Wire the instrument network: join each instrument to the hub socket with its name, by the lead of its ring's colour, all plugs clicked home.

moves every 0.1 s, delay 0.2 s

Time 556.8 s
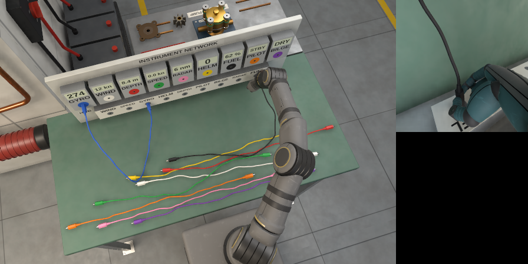C568 R556775416527561575428564474004t516527591i516548592m506538553e562709314

R499500510
R499499511
R500499511
R500498511
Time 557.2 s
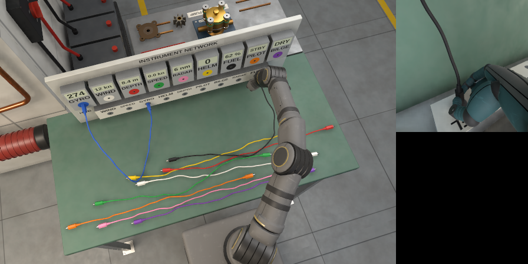C568 R555775417527561575428564474003t516527591i516548592m506538553e561711315

hold
R500499510
hold
R500499509
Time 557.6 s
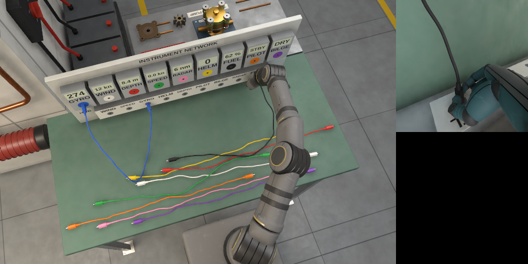C568 R555775418527561574428564473003t519528591i515549592m506538553e560713316

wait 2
R501500506t499520487i504479485
R502500503t499507497i501492496
R502500501t500499500i500500501
R502500500t500498500i500501500
R502499499t500497500i500502500
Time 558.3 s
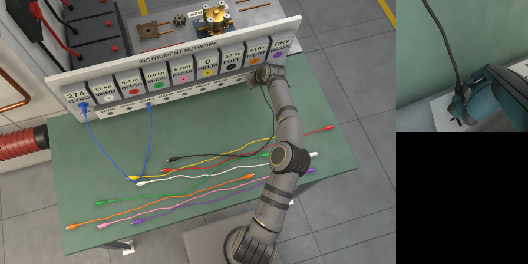C568 R555775419527561575428564474003t519529590i516549592m506538553e560712316

R501499498t500497500i500502499
R499497498t499494500i499505499m500500501
R496495497t497494500i499508498m500499505
R492490495t496496500
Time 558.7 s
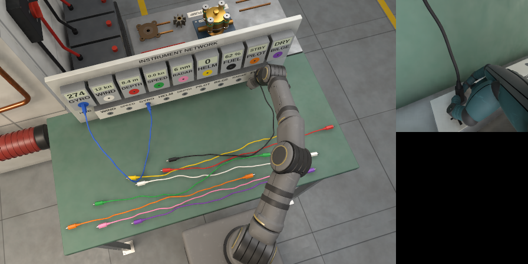C568 R555774419527560575428564474007t519526590i515552593m506538553e560711316

R489486493i500503499m500500505
R488485493t498500500i500499500m500500505
R489487493
R493492496t499500500m500499503
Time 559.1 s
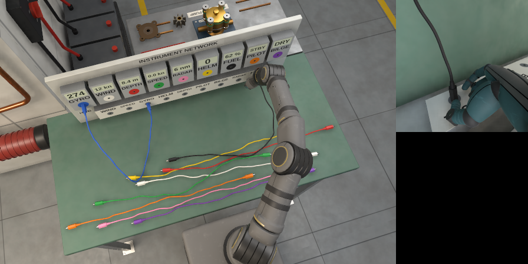C568 R553771417527560575428564474015t516521590i514560591m506537557e560708314

hold
hold
hold
R498499496499497501500t499497500i499503500
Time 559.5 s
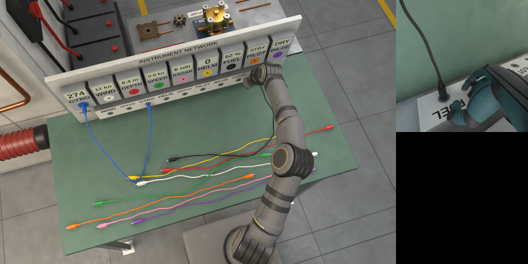C568 R551767415527560575428564474013t515521590i514558591m506536562e559705313

R496496492498493502500t499495500i499505500
R490494482496488504500
R482493473495484505500
R474493464494481506500
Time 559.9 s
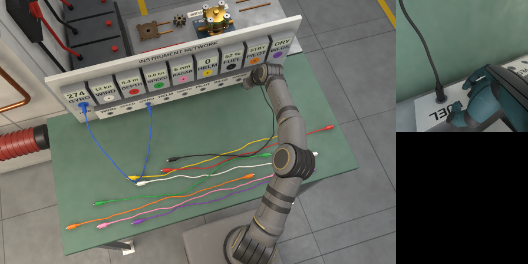C568 R549767414523562575428563470018t514518590i514561591m506536562e560704312

R467495458493480506500
R463496455492479506500t500499500
R461498454492479506500
R459498454492479507500
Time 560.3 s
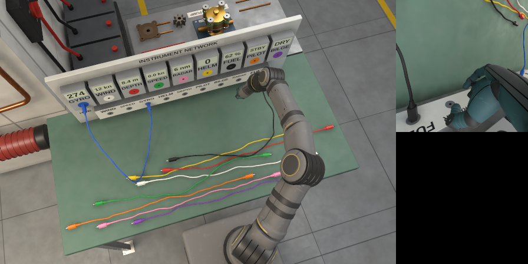C568 R540764402503568574433556452021t514516590i514563591m506536562e564700307

R458499454492479507500
R458500455491480506500
R457500456491480506500
R456500456491480506500
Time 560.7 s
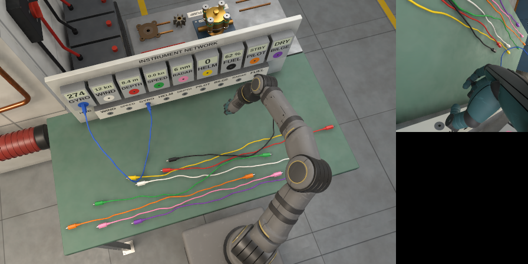C568 R526764386481573566443546432021t514516590i514563591m506536562e566696302

R456501456491480506500
R456503456491480506500
R454504457491480506500
R453506457491481507500
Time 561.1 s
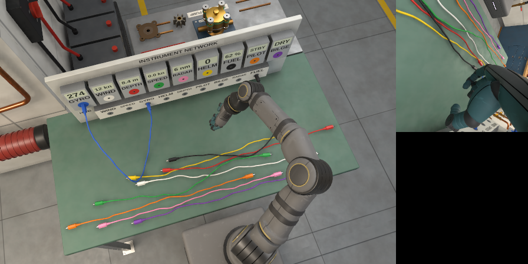C568 R511764371463577552458535417021t514516590i514563591m506536562e566695301

R452508458492481506500
R452513458492482506500
R452520460492483506500e491518521
R455529465492484505500e492528526
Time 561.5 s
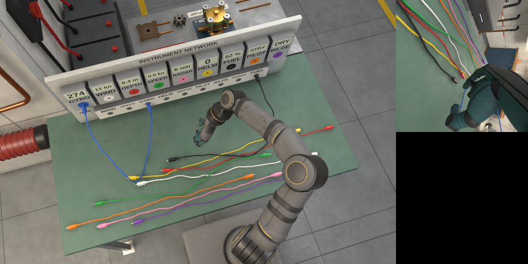C568 R494765356448578534475524406021t514516590i514563591m506536562e564696303

R461538470493486505500
R471541479494489504500
R481539487496492503500e495536522
R490530494497495502500e498530516
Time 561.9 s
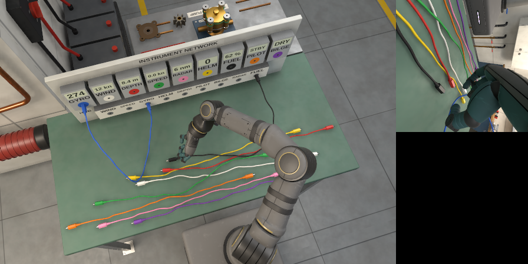C568 R479775344439577517492515401021t514516590i514563591m506536562e561704311

R495521498e500521510
hold
hold
R500502500
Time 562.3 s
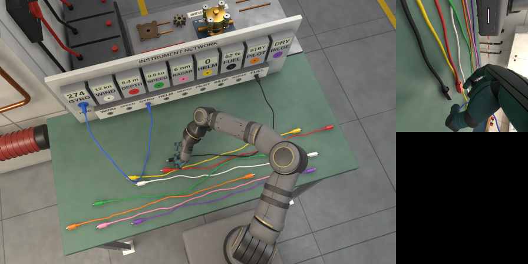C568 R475784342436576511497511401021t514516590i514563591m506536562e560714317

hold
hold
R497505499500499500500t500505500i500495500
R494509498500498500500
R492513498500497500500
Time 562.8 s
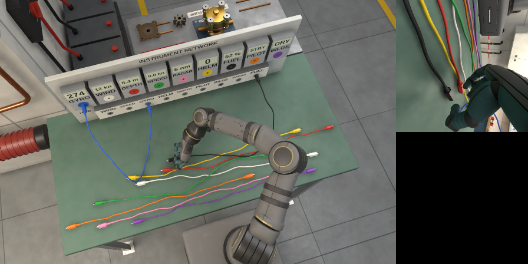C568 R475785342436576511497511401021t514516590i514563591m506536562e560715317

R493515498i501495500
R495515499500498500500t500502500i500495500
R498514500i501495500
R499511500500499500500t501503500i501495500
